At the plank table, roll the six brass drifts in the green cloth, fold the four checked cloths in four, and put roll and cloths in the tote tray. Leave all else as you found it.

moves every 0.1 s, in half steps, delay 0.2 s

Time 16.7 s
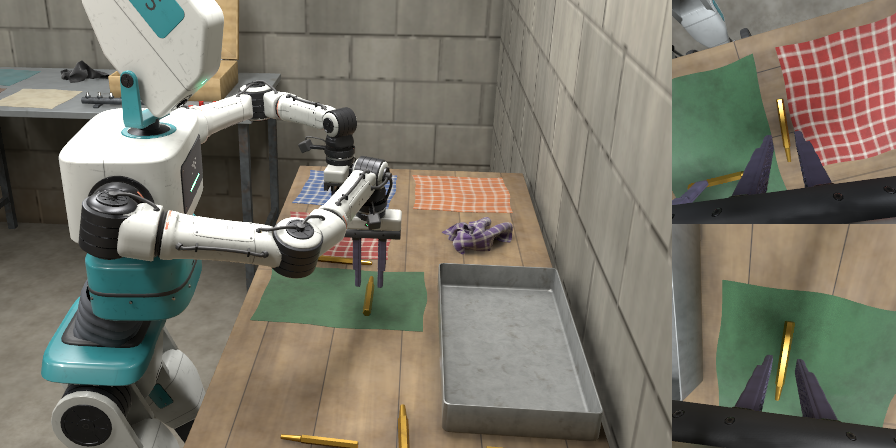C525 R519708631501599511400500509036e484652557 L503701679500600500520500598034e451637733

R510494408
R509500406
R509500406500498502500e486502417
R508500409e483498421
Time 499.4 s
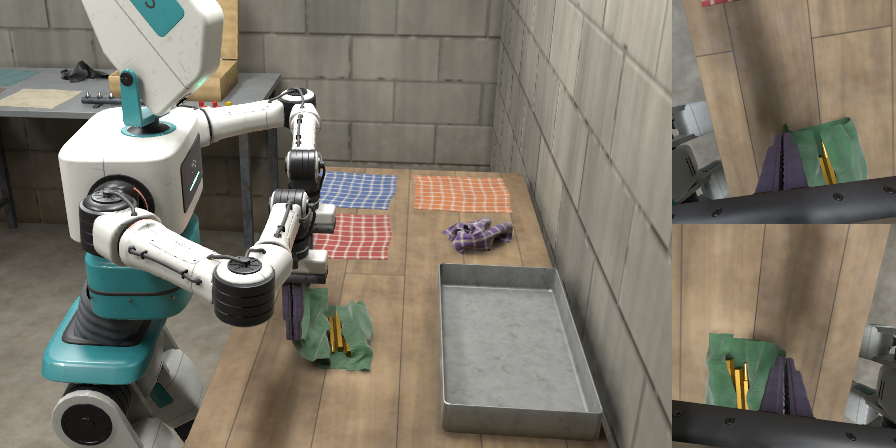C525 R482708574501600500400501510003e470642499 L484708628500600500600500491002e478633702

R492528501 L490528501
R494524501 L494524499
R494522501 L496520500
R496518500e500502500 L496518500
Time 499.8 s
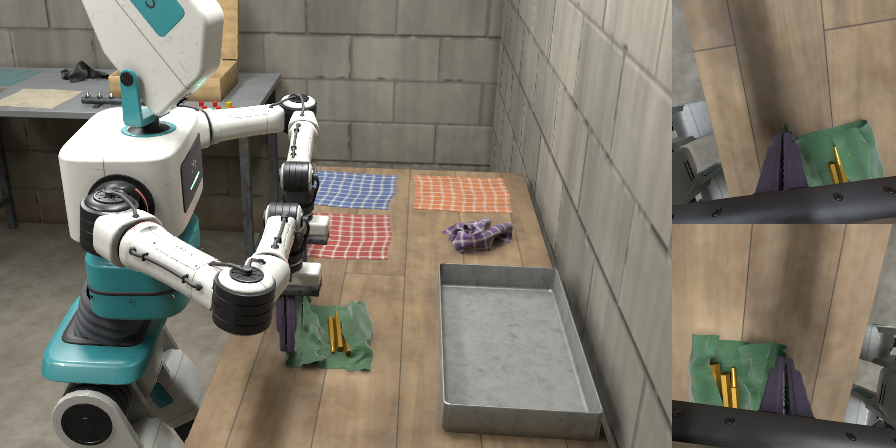C525 R478715574500600500400500510003e469645499 L481715628500600500600500491002e478636703

R498510500 L498510500
hold
hold
L500500500500500500520
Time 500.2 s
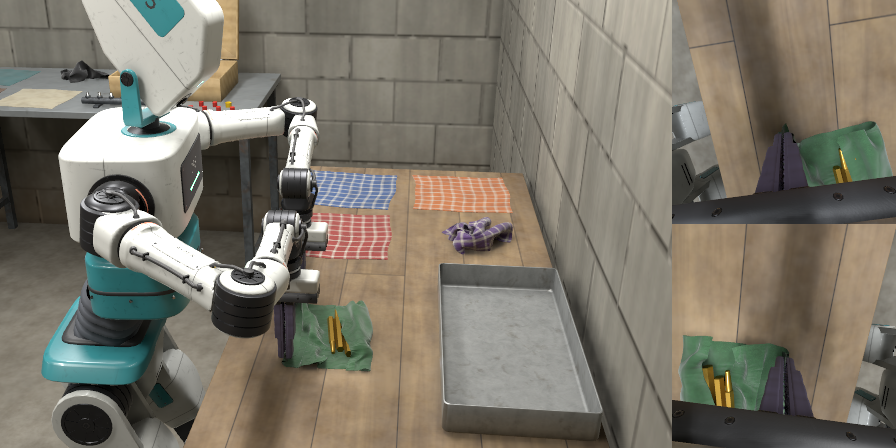C525 R477718574500600500400500509003e469646499 L480718628500600500600500491002e478638702

hold
hold
hold
hold
hold
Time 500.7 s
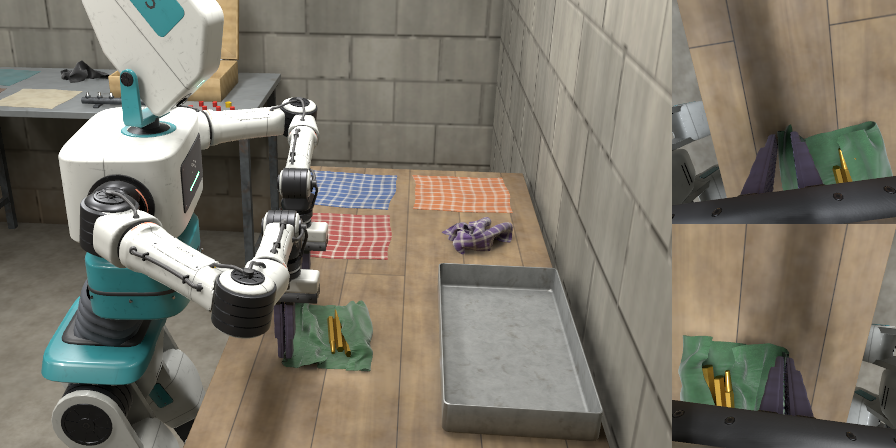C525 R477718574500600500400500510003e469646499 L480718628500600500600500491022e478638702

hold
R494500499 L502488502
R488500499 L502474502
R484500498 L505464495
R482498498 L513464486
R484500498 L523472471500496500500
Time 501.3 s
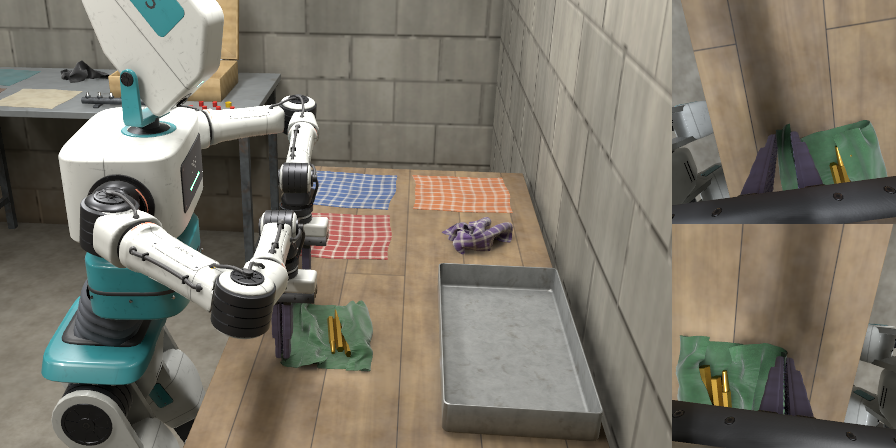C525 R476718574500600500400500510003e469646499 L481714628500600500600500491022e478637703

R488500497 L532484460
R490500497 L537488453500496500500
R490500499 L539490451500496500500
R490500499 L539492453500496498500
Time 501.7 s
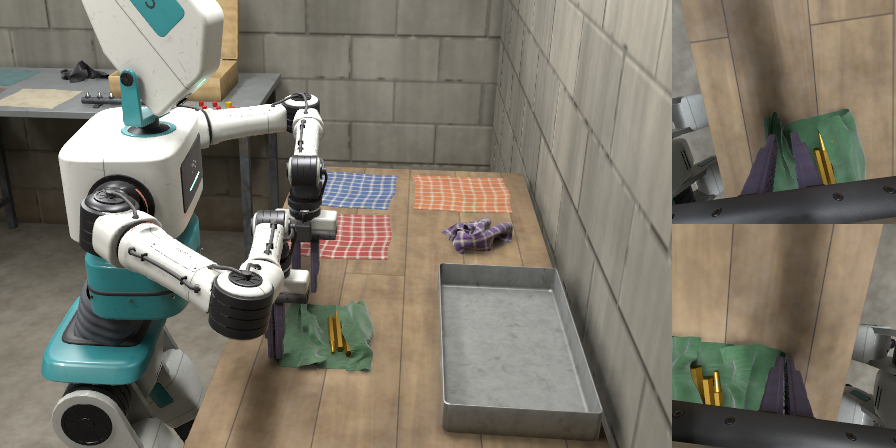C525 R473718573500600500400500510003e468646498 L485709623500600500600500493022e480634697

R490500499 L541494453500496498500e514490448
R490500499 L541498455500496500500
R490500499 L541504457500496500500
R492500499 L540510461500496498500
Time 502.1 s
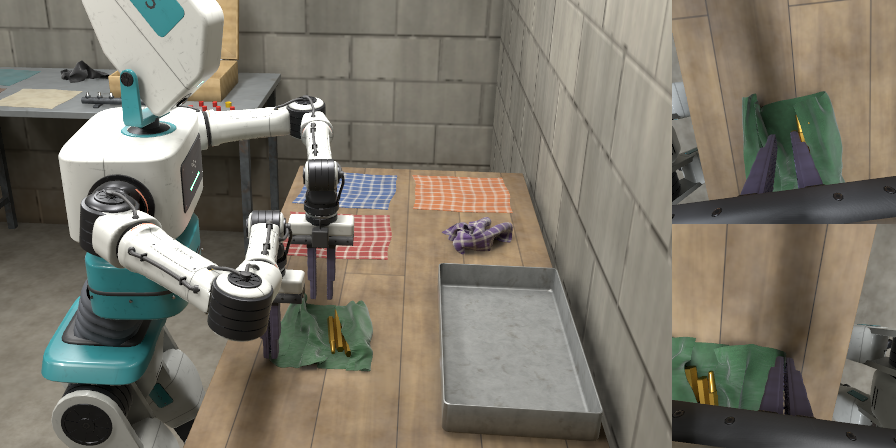C525 R470718573500600500400500510003e468647498 L495707611500600500600500496022e484633686

R492500499 L536510466500496498500
R494500499 L531508470498496498500
R496500500 L527506473498496498500
R496500500 L524506477
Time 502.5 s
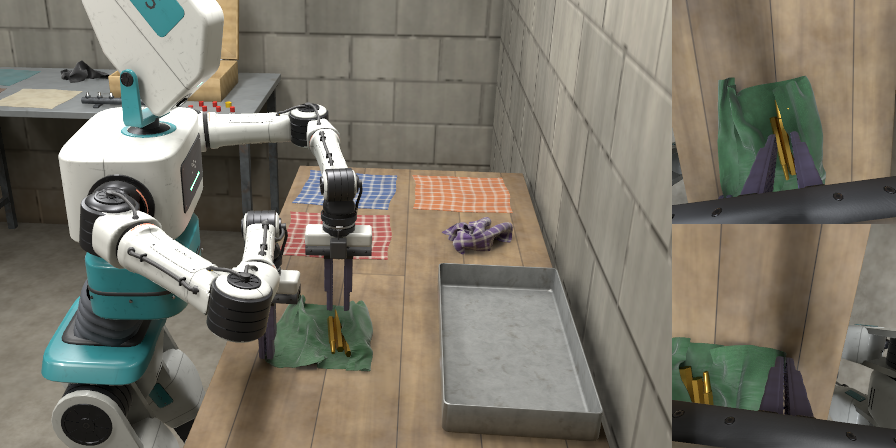C525 R468718573500600500400500509003e468647498 L503709602499600501600501499022e486634676

R496500500 L518504480500498500500
L511502489
R498500500
hold
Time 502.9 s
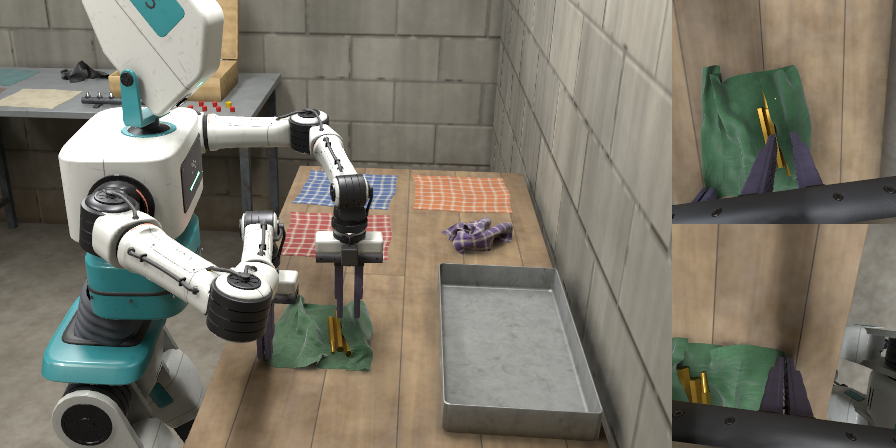C525 R467718573500600500400500510003e468647498 L508710598499600500600501501022e486636669

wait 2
L500500500500500500540
L500500500500500500540
L500500500500500500540
L500500500500500500540
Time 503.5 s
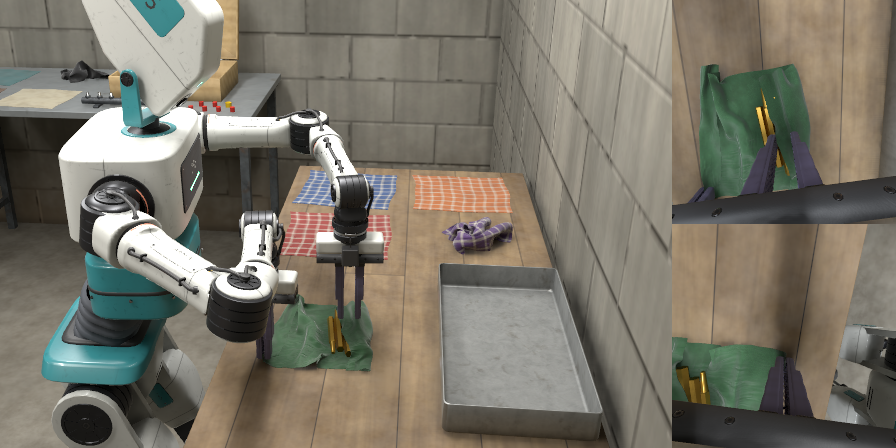C525 R467718573500600500400500510003e468647498 L508710598500600500600500501022e486636669

L500500500500500500540
L500500500500500500540
L500500500500500500540
L500500500500500500540
L500500500500500500540
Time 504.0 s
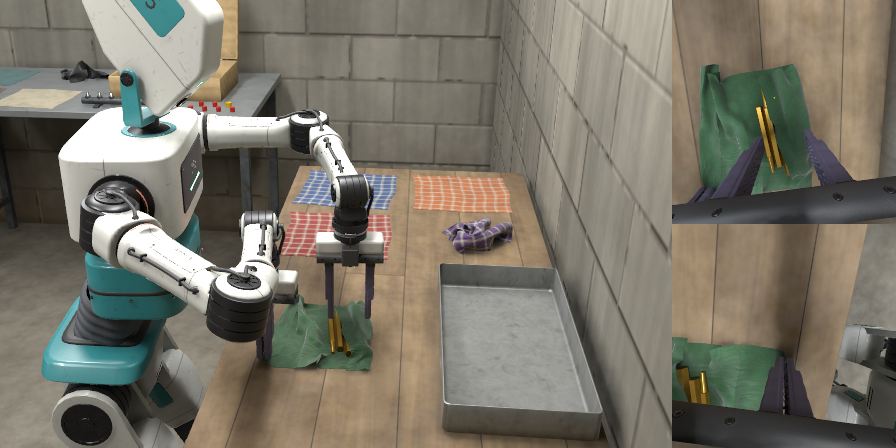C525 R467718573500600500400500510003e468647498 L508710598500600500600500501062e486636669

L500500500500500500527
hold
hold
hold
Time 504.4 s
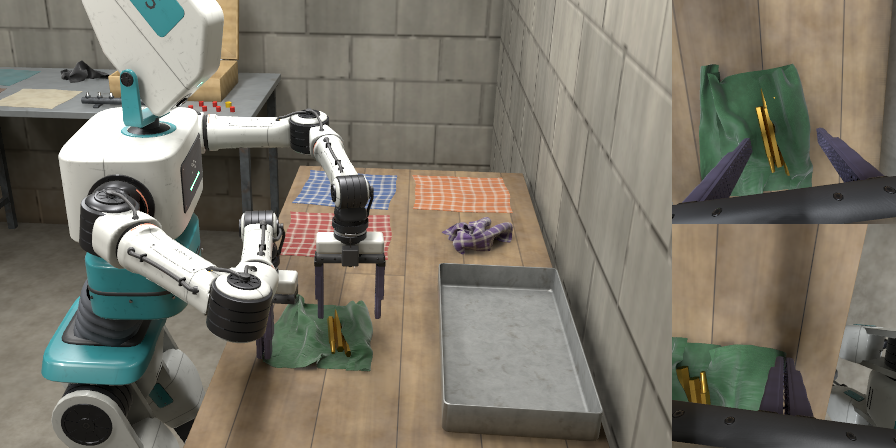C525 R467718573500600500400500510003e468647498 L508710598500600500600500501102e486636669

hold
hold
hold
L502516498500500500494
L502532496
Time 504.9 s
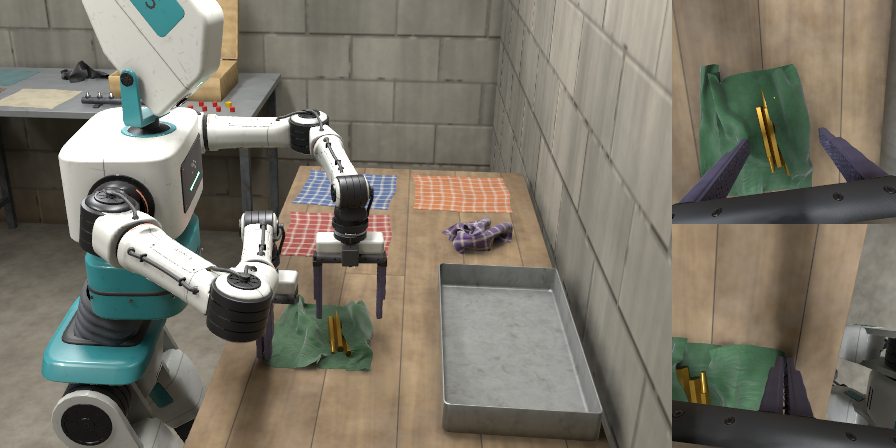C525 R467718573500600500400500510003e468647498 L508710598500600500600500501108e486636669

L502538496
L502536498
L500528498
L500520500
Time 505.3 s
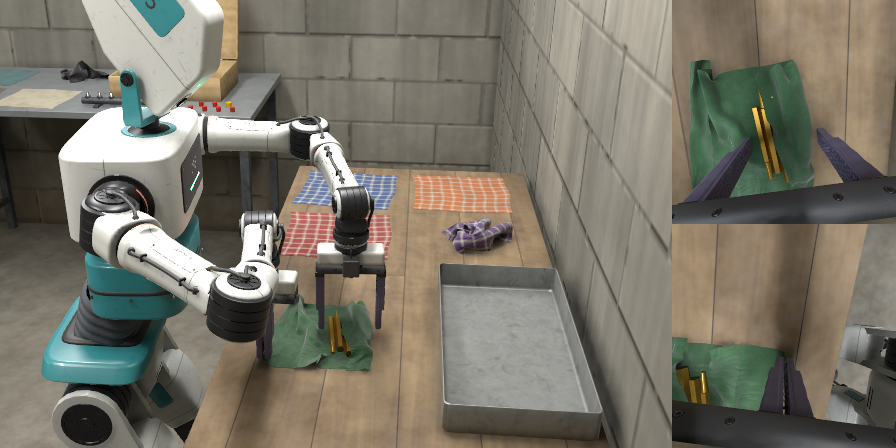C525 R467718573500600500400500510003e468647498 L508716597500600500600500501102e486639668

L500512500
hold
hold
hold
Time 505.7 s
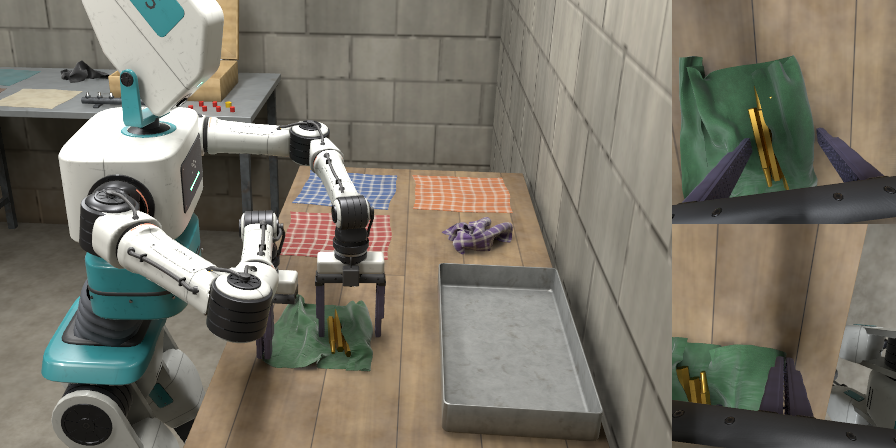C525 R467718573500600500400500510003e468647498 L508720597500600500600500501102e486642668

L500500500500500500493
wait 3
L500500500500500500493
hold
L500500500500500500497
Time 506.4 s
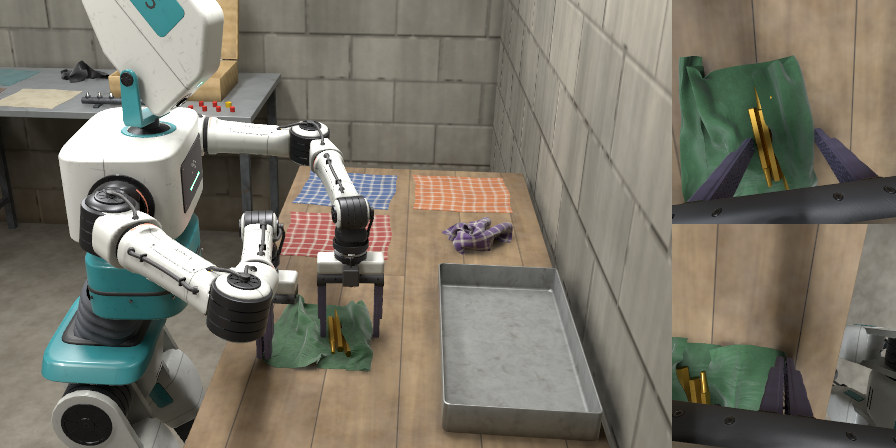C525 R467718573500600500400500510003e468647498 L508720597500600500600500501095e486642668

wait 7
L500500500500500500493
hold
hold
L500500500500500500504
hold
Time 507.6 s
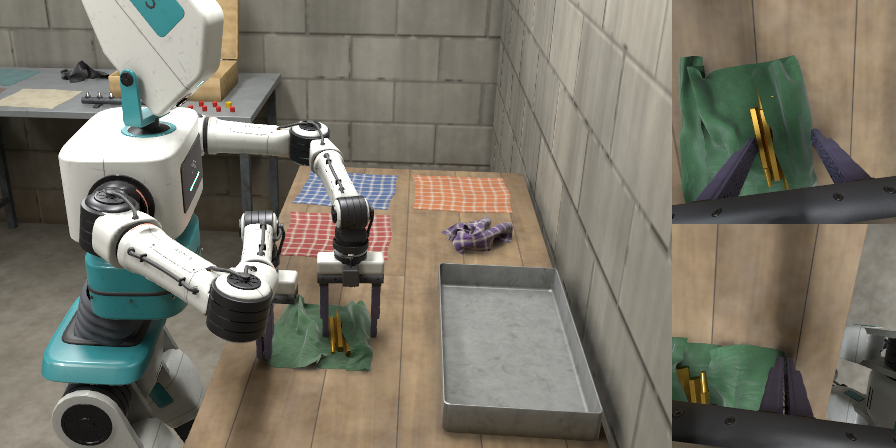C525 R467718573500600500400500510003e468647498 L508720597500600500600500501085e486642668

L500500500500500500495
hold
L500500500500500500494
hold
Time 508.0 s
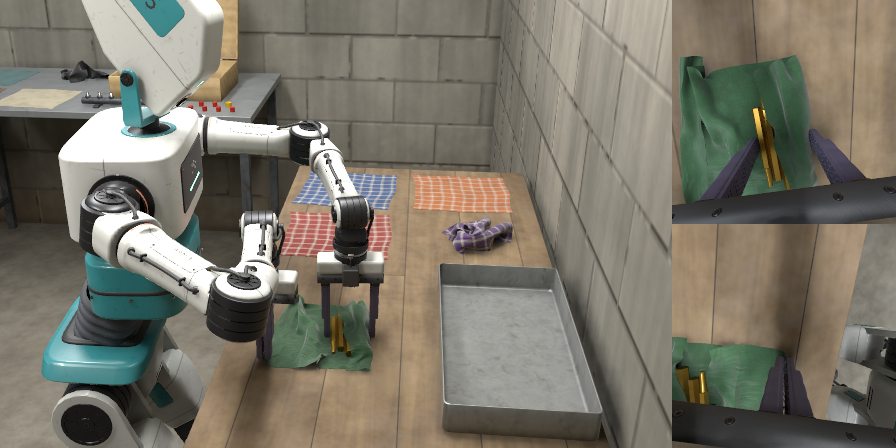C525 R467718573500600500400500510003e468647498 L508720597500600500600500501079e486642668

hold
hold
hold
hold
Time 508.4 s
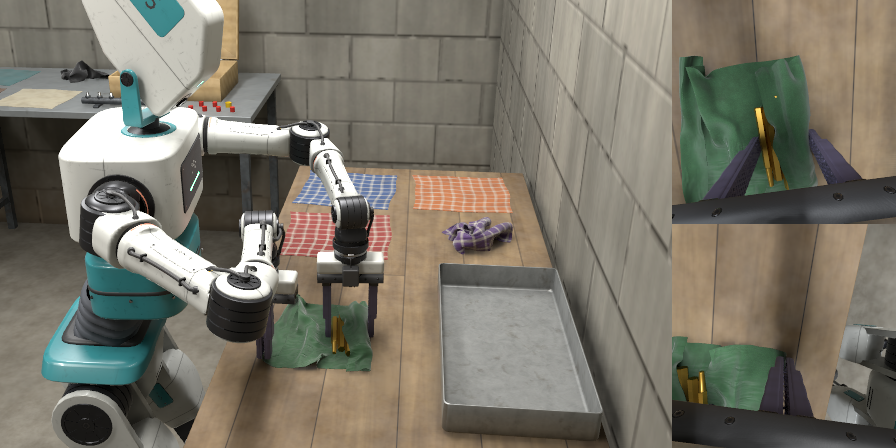C525 R467718573500600500400500510003e468647498 L508720597500600500600500501074e486642668

hold
L500500500500500498493
hold
L500500500500500500500
hold
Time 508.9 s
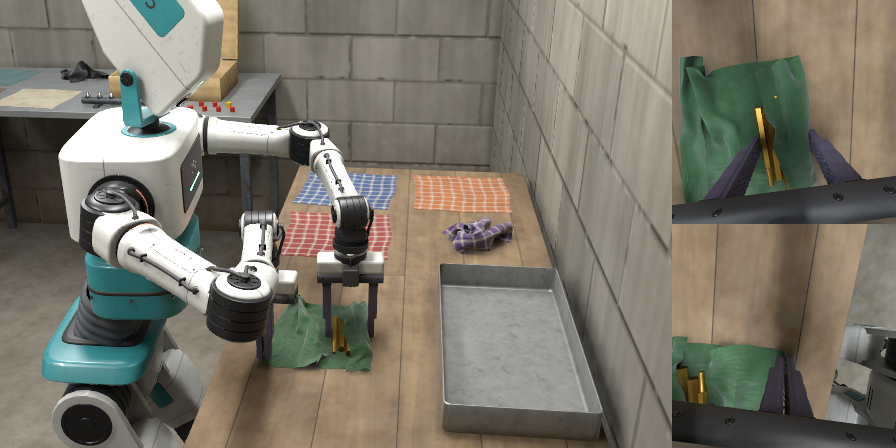C525 R467718573500600500400500510003e468647498 L508720597500600500600500501074e486642668

hold
L500500500500500500496
hold
hold
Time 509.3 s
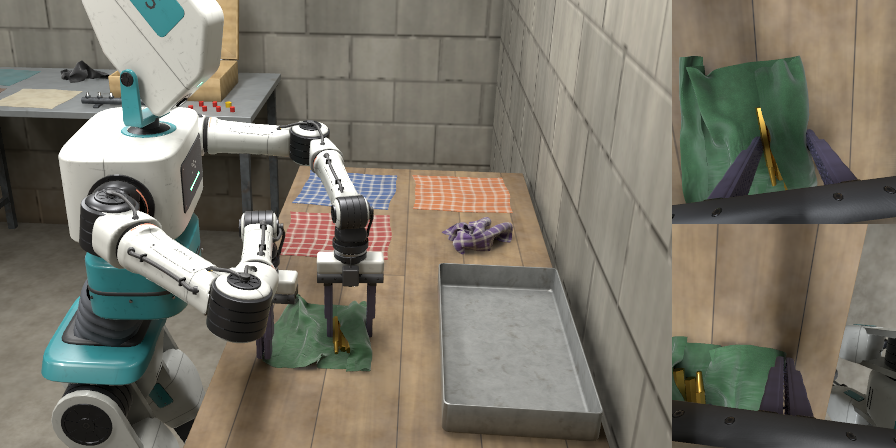C525 R467718573500600500400500510003e468647498 L508720597500600500600500501068e486642668

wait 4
L500500500500500500493
hold
hold
L500500500500500500504
L500500500500500500497
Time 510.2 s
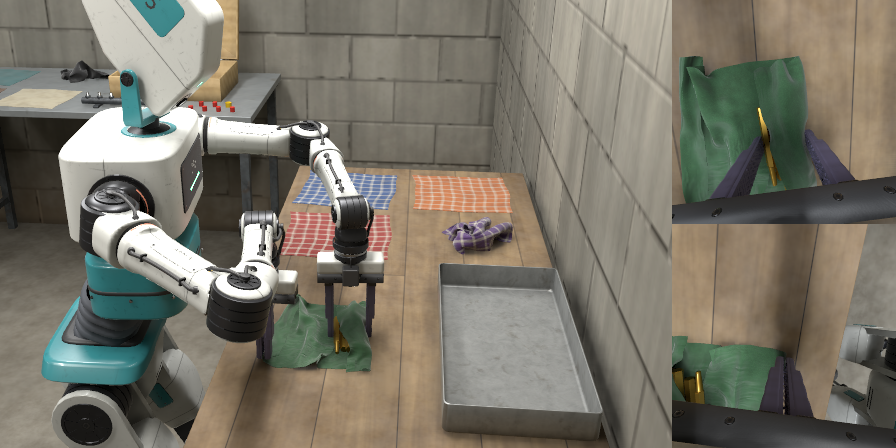C525 R467718573500600500400500510003e468647498 L508720597500600500600500501065e486642668

hold
hold
hold
hold
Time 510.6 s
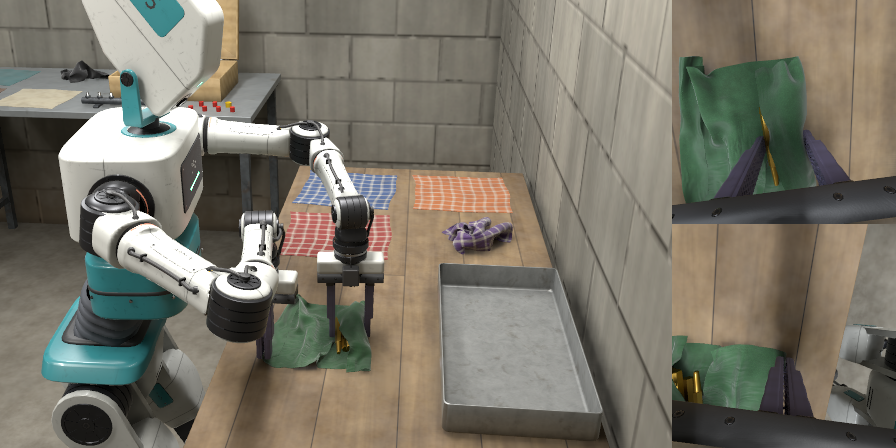C525 R467718573500600500400500510003e468647498 L508720597500600500600500501059e486642668

hold
hold
hold
hold
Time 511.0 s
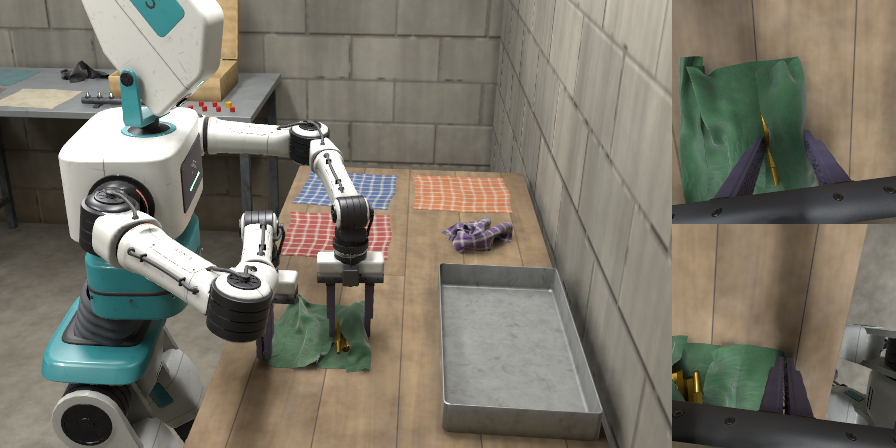C525 R467718573500600500400500510003e468647498 L508720597500600500600500501058e486642668

hold
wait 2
L500502500500500498493
hold
hold
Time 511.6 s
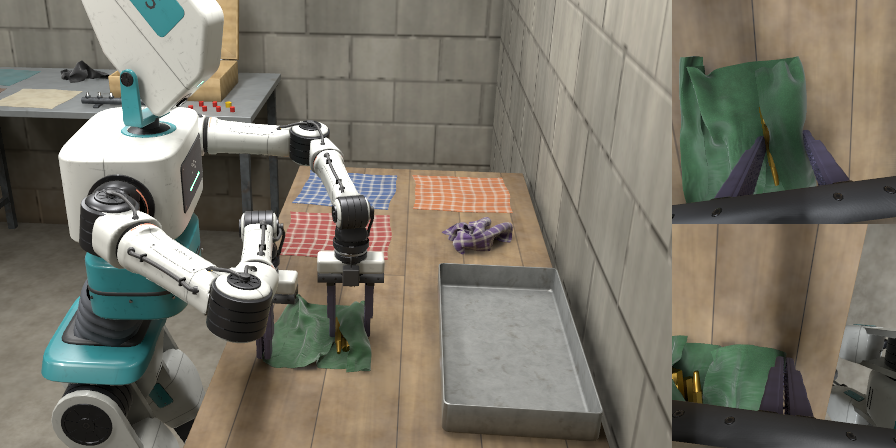C525 R467718573500600500400500510003e468647498 L508720597499600500600501501058e486642668

L500500502500500500504
hold
hold
hold
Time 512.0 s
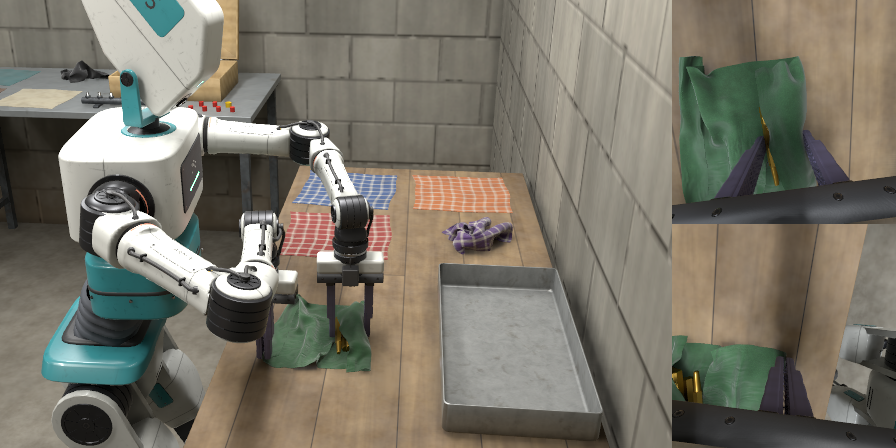C525 R467718573500600500400500510003e468647498 L508720597500600500600500501058e486642668

L500502500502500498504
hold
hold
hold
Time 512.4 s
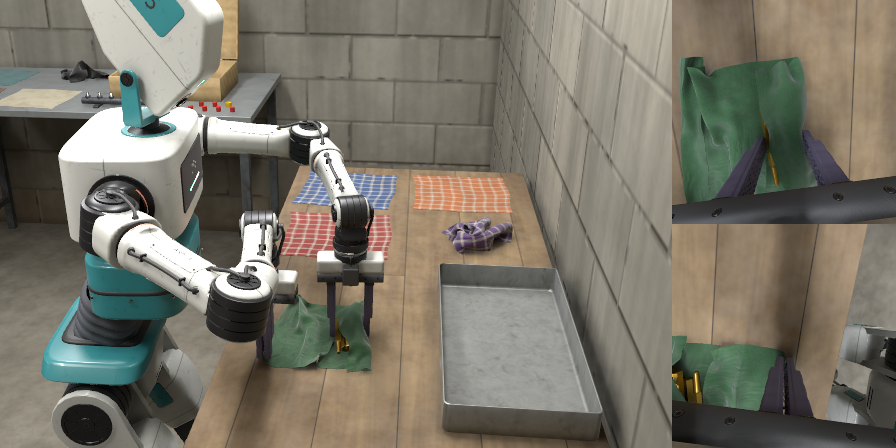C525 R467718573500600500400500510003e468647498 L508720597500600500600500501057e486642668

hold
hold
hold
hold
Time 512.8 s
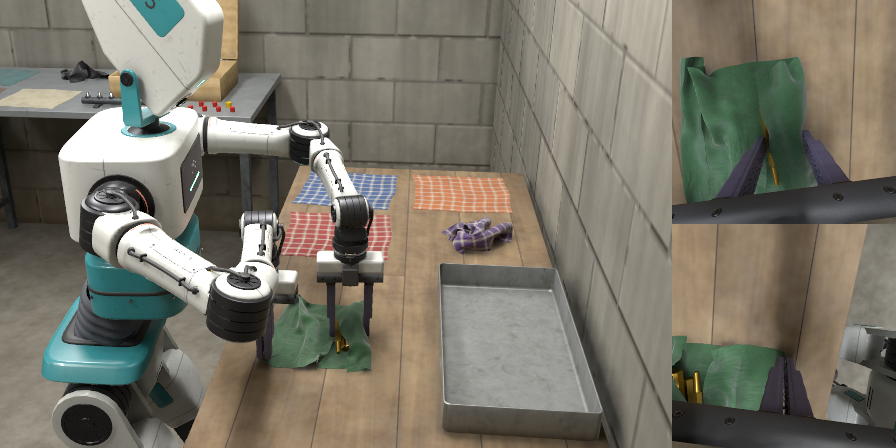C525 R467718573500600500400500510003e468647498 L508720597500600500600500501057e486642668

hold
hold
hold
hold
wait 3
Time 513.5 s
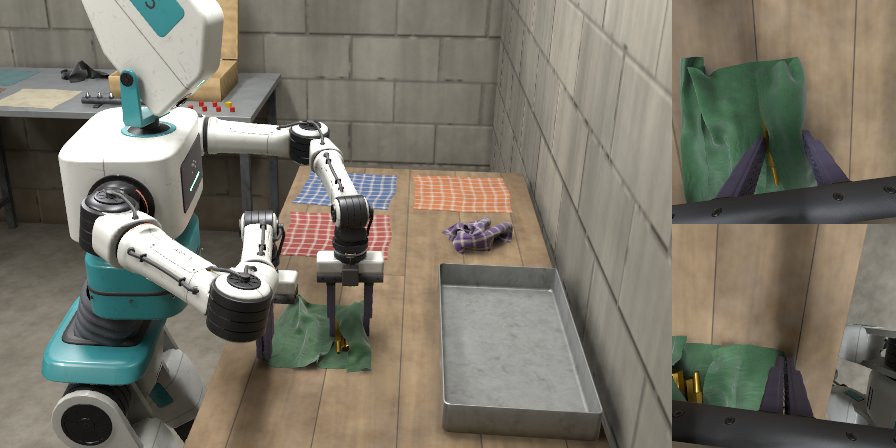C525 R467718573500600500400500510003e468647498 L508720597500600500600500501057e486642668

hold
hold
hold
hold
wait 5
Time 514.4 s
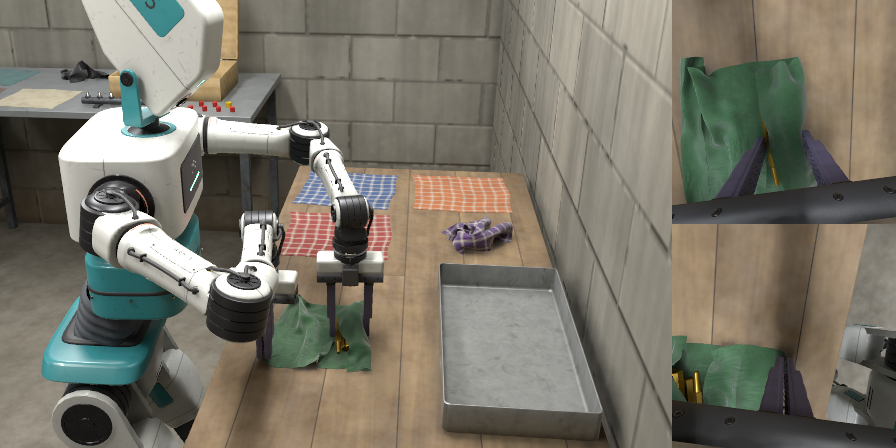C525 R467718573500600500400500510003e468647498 L508720597500600500600500501057e486642668

hold
hold
hold
hold
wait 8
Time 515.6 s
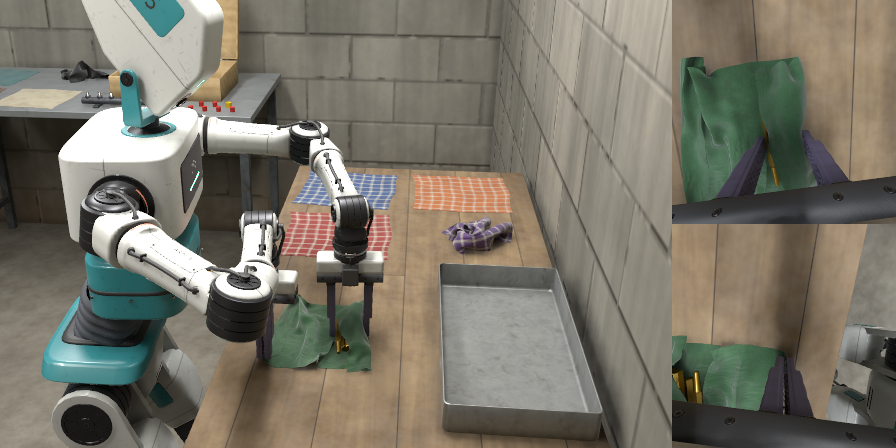C525 R467718573500600500400500510003e468647498 L508720597500600500600500501057e486642668

hold
hold
hold
hold
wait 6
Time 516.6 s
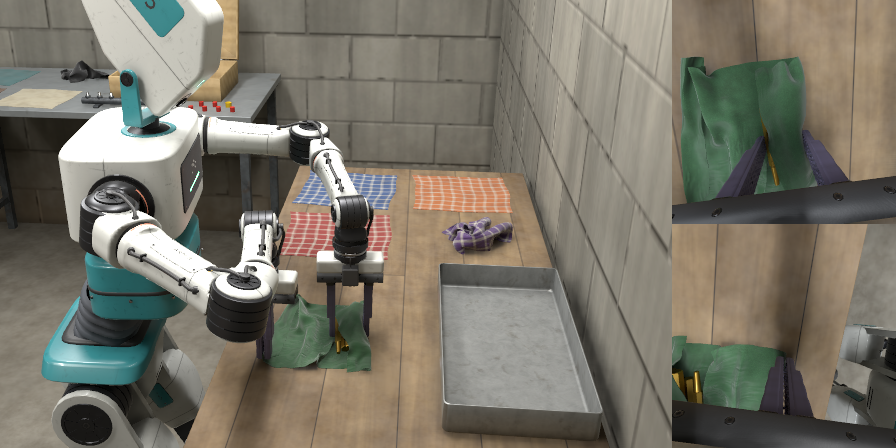C525 R467718573500600500400500510003e468647498 L508720597500600500600500501056e486642668

hold
hold
hold
hold
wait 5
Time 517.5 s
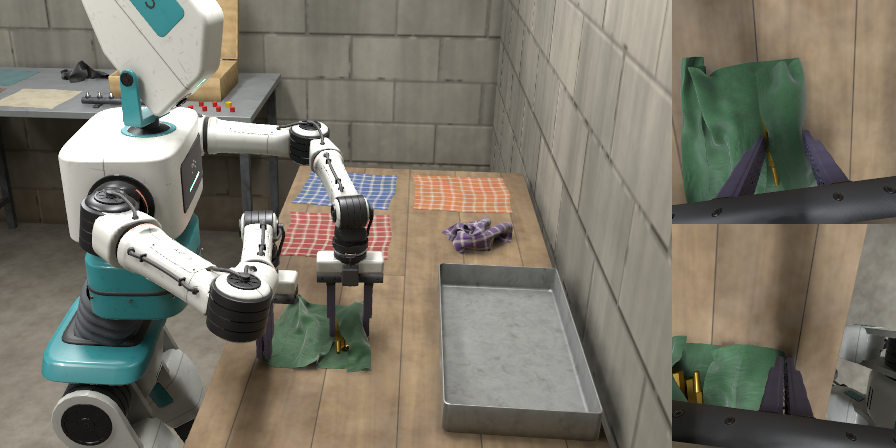C525 R467718573500600500400500510003e468647498 L508720597500600500600500501056e486642668

hold
hold
hold
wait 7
L502502500500500498504
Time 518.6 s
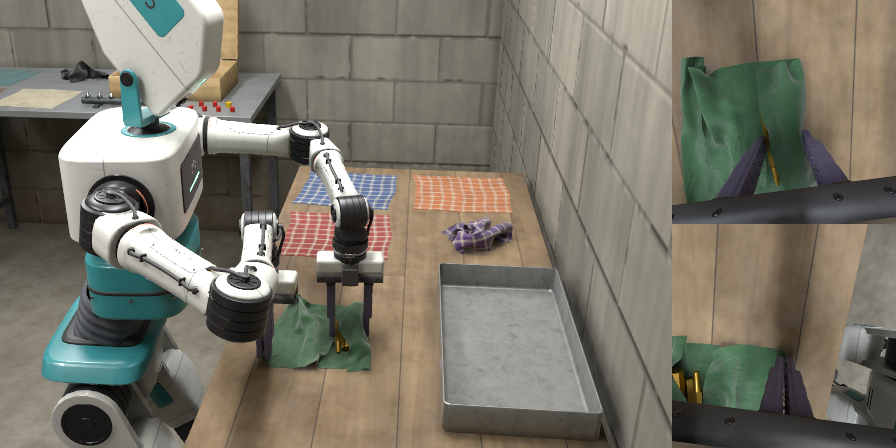C525 R467718573500600500400500510003e468647498 L508720597500600500600500501056e486642668

hold
hold
hold
hold
hold
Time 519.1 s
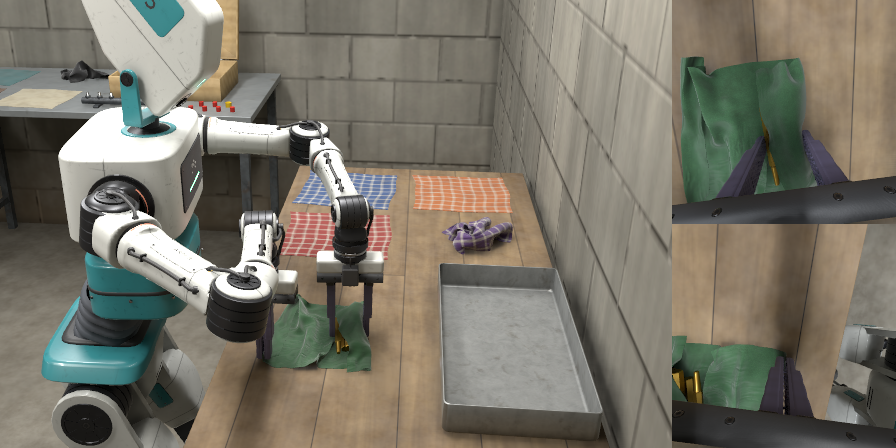C525 R467718573500600500400500510003e468647498 L508720597500600500600500501056e486642668

hold
hold
hold
hold
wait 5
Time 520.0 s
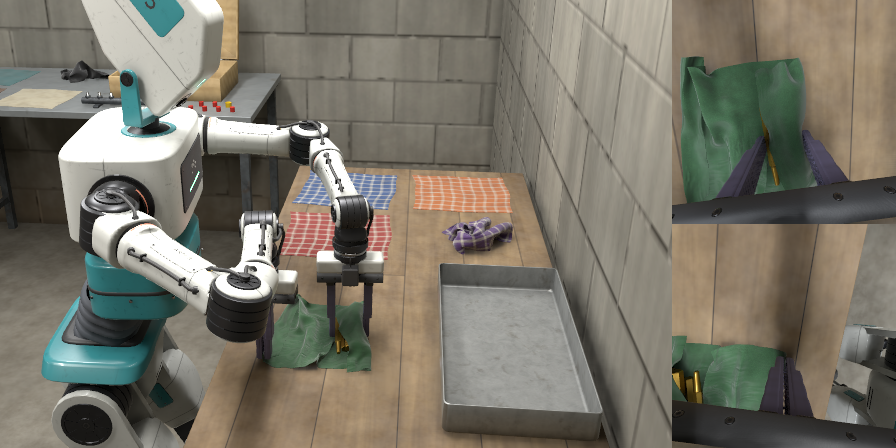C525 R467718573500600500400500510003e468647498 L508720597500600500600500501056e486642668

hold
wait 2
L502502502
hold
hold
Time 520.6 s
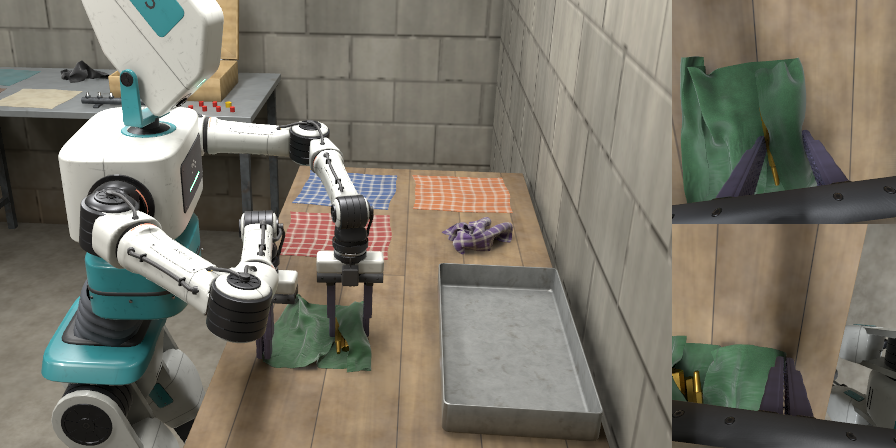C525 R467718573500600500400500510003e468647498 L508720597500600500600500501056e486642668

hold
L502502500500500500515
hold
L502500500e500494500
Le500492500
L502498500
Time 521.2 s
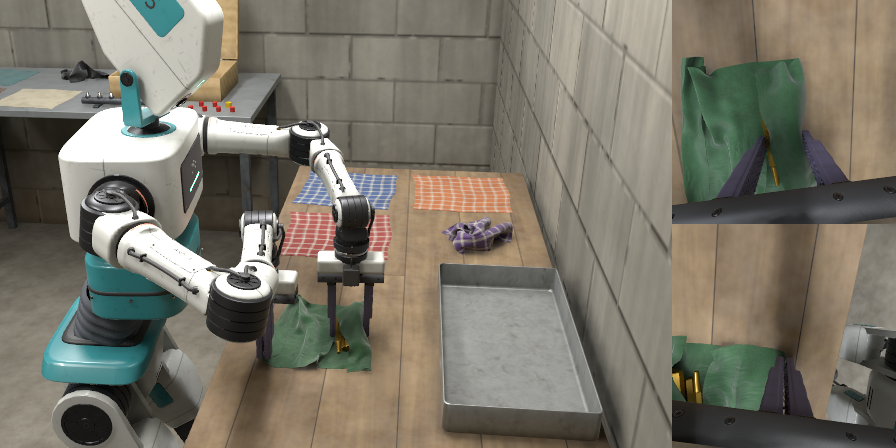C525 R467718573500600500400500510003e468647498 L508720597499600500600501501056e486642667

L500498500
hold
hold
hold
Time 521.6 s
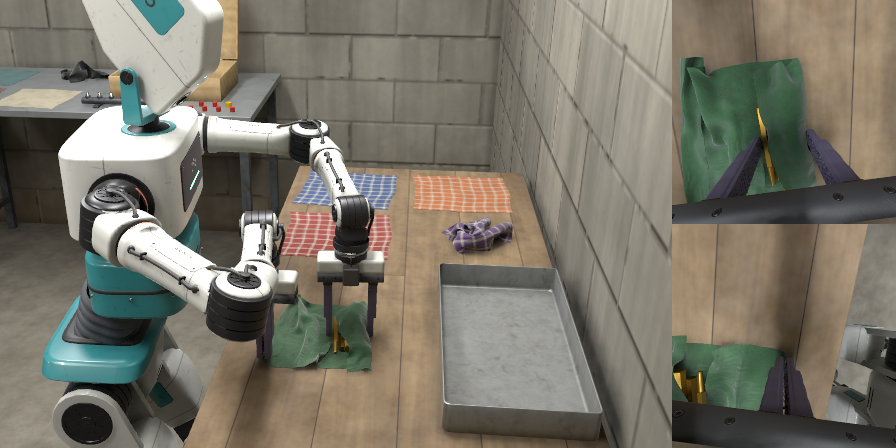C525 R467718573500600500400500510003e468647498 L508720597499600500600501501071e486641667

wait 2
L500488500
L500476500
L500464500
L496458504
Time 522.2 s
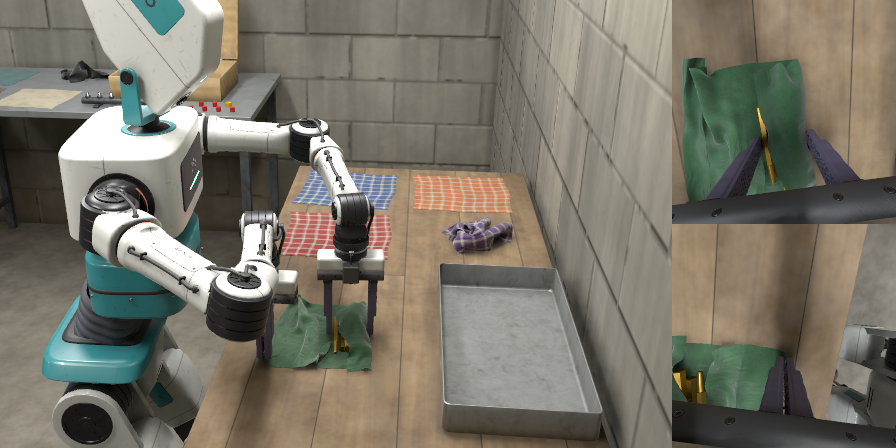C525 R467718573500600500400500510003e468647498 L508718597500600500600500501071e486640668

L488454518500502500500
L482454532500504500500
L475460543500506500500
L468470550500506500500e492476555
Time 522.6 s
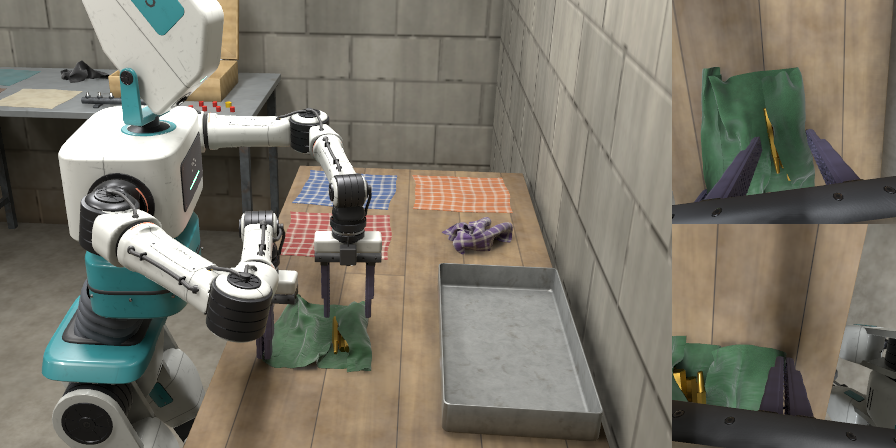C525 R467718573500600500400500510003e468647498 L507708599500600500600500500071e486636670

L460482553500506500500
L456490551502504502500
L453498550502504502500
L453502546500504502500
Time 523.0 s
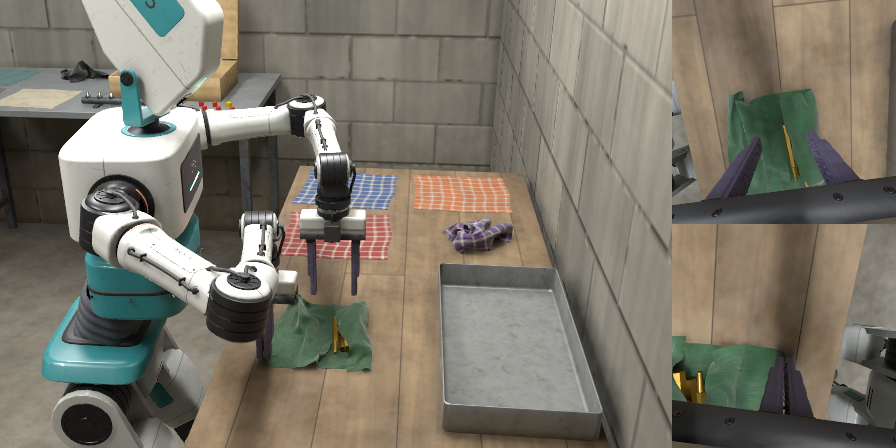C525 R467718573500600500400500510003e468647498 L499703610501600500600499495071e485631683

L456504541500504502500
L464504534
L469504530502502502500
L473502525
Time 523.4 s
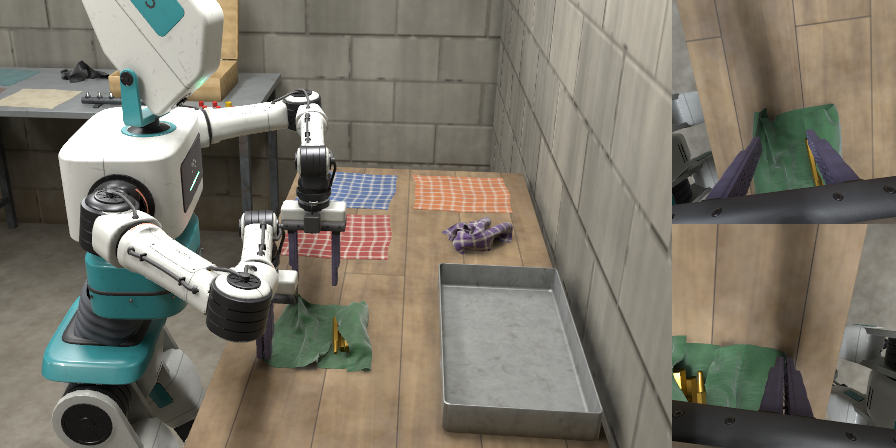C525 R467718573500600500400500510003e468647498 L489703620500600500600500493071e481631694

L478502521500502500500
L484502516
L491500509
hold
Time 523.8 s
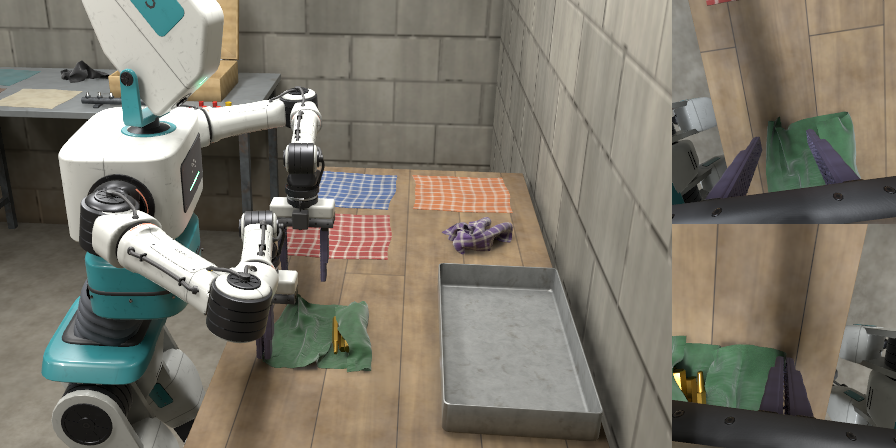C525 R467718573500600500400500510003e468647498 L484703625500600500600500492071e479632700

L500500500
hold
L498502498500502500460
L489514491500508500500
L478526484500514500500e508508483
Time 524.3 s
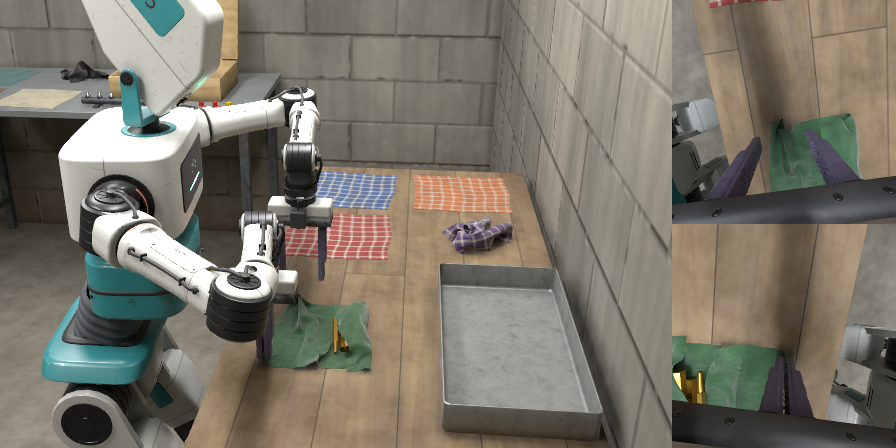C525 R467718573500600500400500510003e468647498 L483703626500600500600500491071e478632701

L474532483500516500500e508508483
L478534484500514500500
L482538488500508500500
L487536491
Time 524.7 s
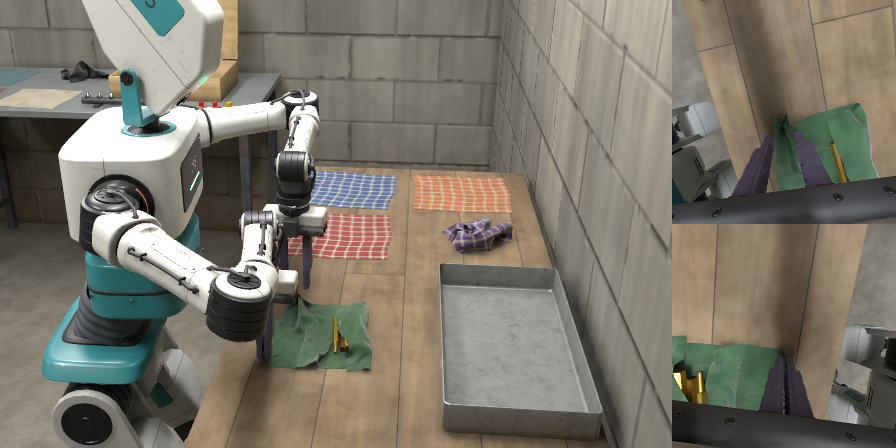C525 R467718573500600500400500510003e468647498 L479708624500600500598500483031e480633698

L491524495
hold
hold
hold
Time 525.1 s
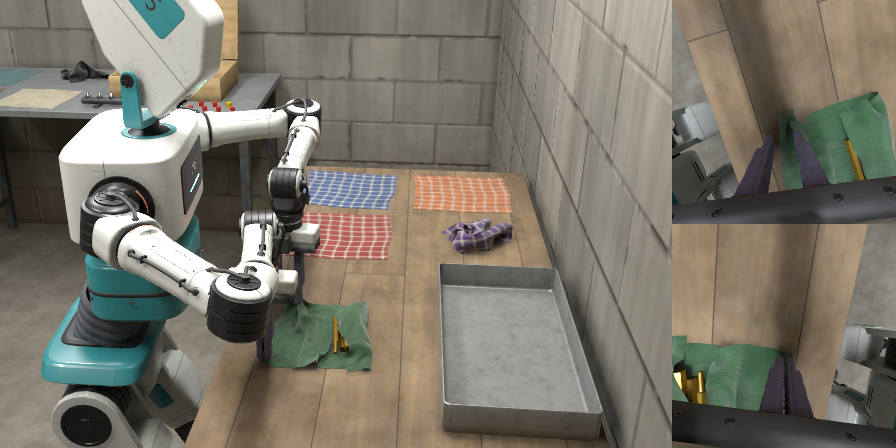C525 R467717573500600500400500510003e468647498 L476715622500600500598500479031e481637696

L502510500
L500522500
L500522500
L500516500
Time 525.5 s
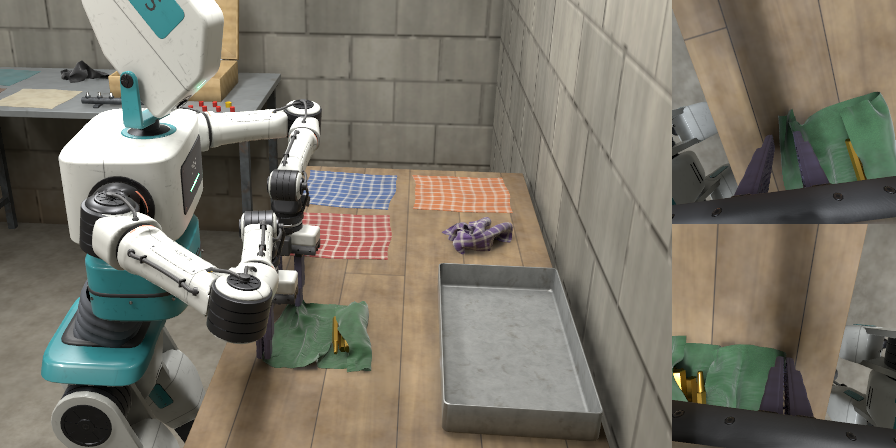C525 R467718573500600500400500510003e468647498 L476717621500600500598500479031e481638696

L500514500
L500510500
L500506500
hold
